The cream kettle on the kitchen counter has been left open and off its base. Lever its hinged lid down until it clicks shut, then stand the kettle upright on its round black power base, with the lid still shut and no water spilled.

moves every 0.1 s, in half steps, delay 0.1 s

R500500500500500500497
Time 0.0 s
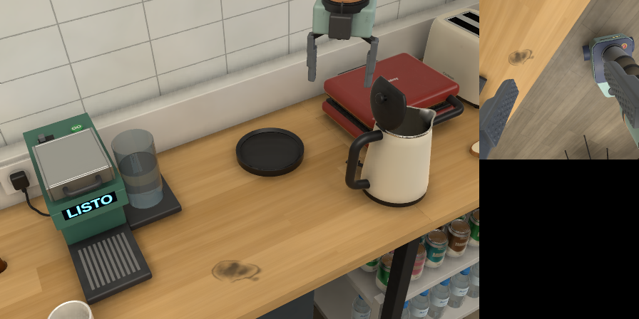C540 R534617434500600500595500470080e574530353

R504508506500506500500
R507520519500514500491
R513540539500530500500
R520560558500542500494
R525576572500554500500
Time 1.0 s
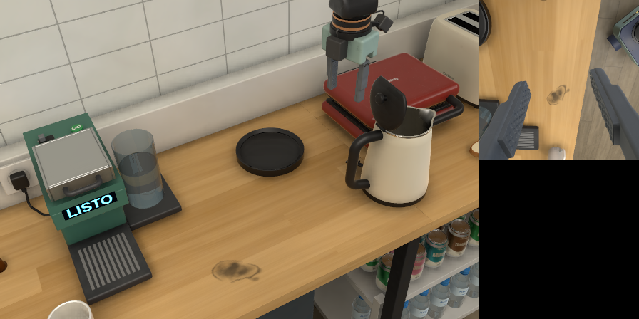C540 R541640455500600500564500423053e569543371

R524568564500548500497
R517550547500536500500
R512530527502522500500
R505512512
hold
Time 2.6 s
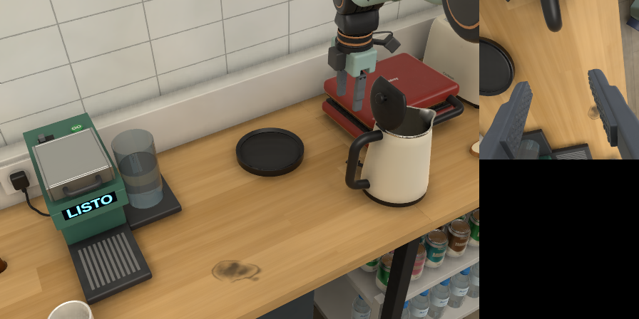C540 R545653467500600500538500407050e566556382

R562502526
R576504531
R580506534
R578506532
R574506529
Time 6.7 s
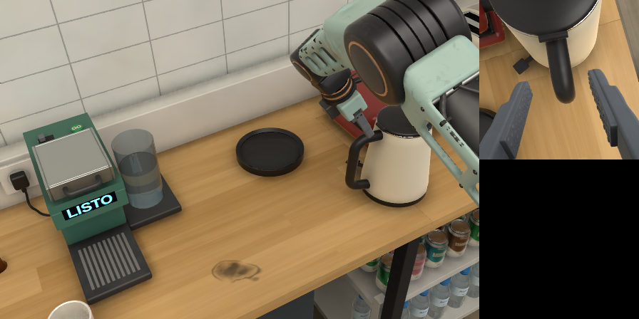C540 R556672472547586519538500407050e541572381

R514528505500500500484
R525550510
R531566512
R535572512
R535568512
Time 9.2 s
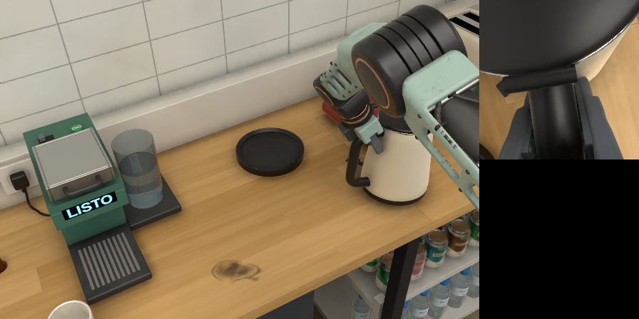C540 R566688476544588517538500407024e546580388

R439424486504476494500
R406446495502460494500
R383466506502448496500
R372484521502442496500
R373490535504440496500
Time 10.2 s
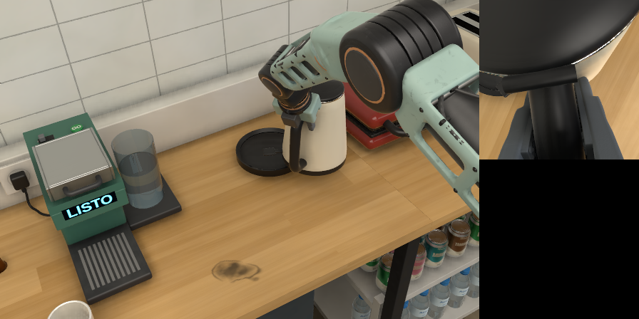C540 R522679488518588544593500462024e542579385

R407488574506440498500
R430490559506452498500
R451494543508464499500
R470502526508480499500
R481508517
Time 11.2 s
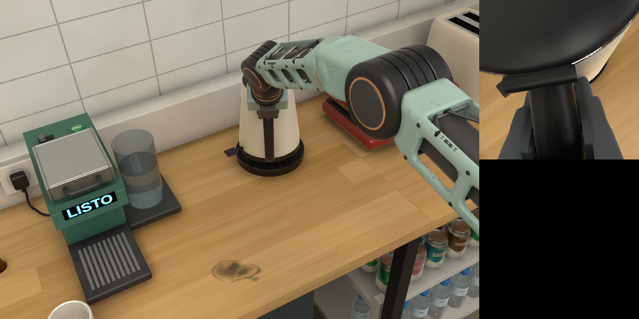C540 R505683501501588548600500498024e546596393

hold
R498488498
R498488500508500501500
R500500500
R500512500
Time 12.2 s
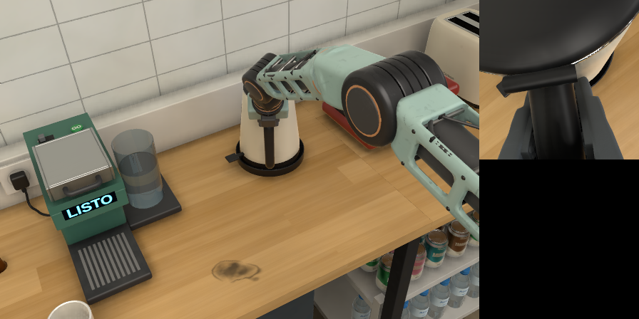C540 R505689501501586550600500498024e544599394

hold
hold
R500506500500500500516
hold
R500504500
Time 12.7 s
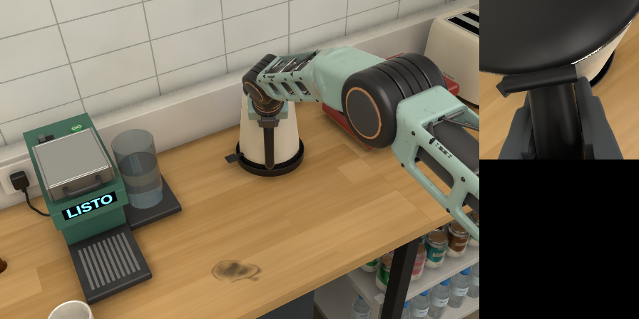C540 R505689501501587550600500498024e545600394

hold
R500502498
R502500498
hold
R500494496500500500512
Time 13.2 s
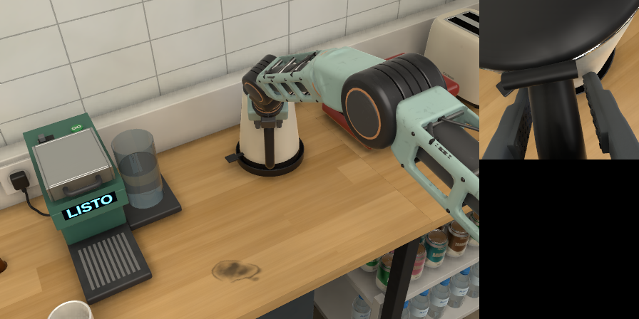C540 R505689501501586550600500498040e544600394

R501482490
R499468482500500500522
R498446468
R499430456500500500515
R498420444e505398464
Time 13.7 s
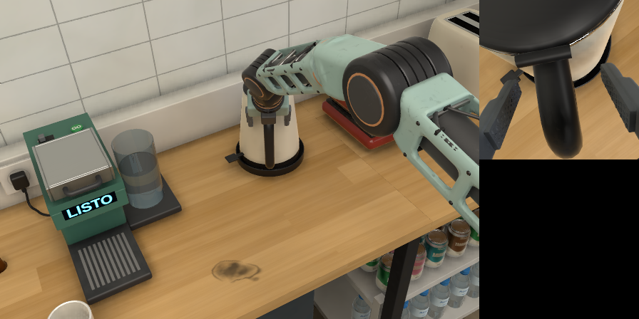C540 R505683497501586550600500498077e544593392

R498418438
R499420434
R498424436
R498440446
R499458460
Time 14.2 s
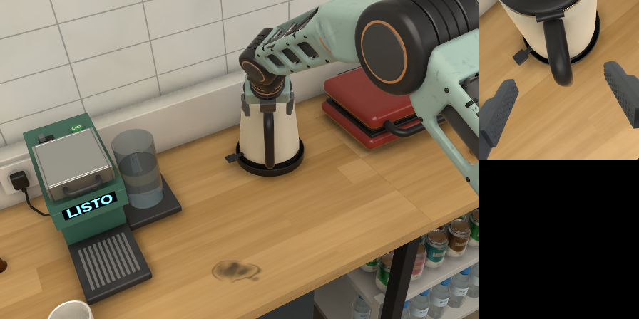C540 R505664483501586551600500498080e545567380

R500478478
hold
hold
hold
hold
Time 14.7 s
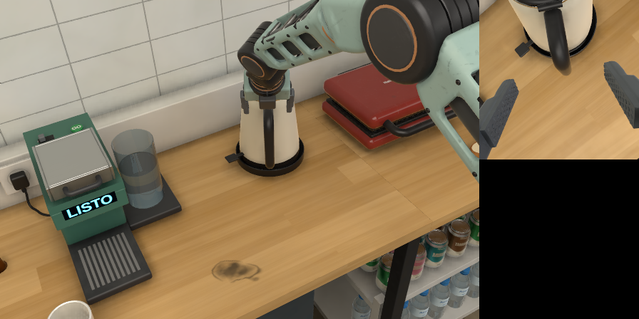C540 R505662480501586550600500498080e545564378

hold
hold
hold
hold
hold
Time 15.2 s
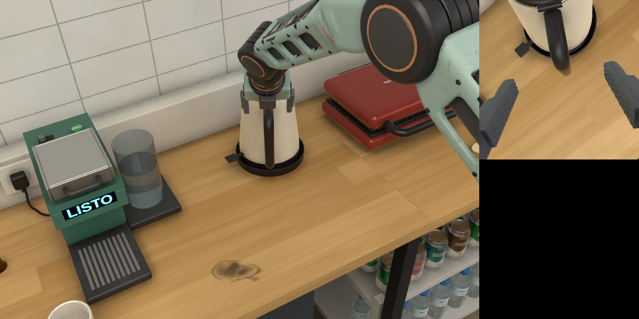C540 R505662480501586550600500498080e545564378

done
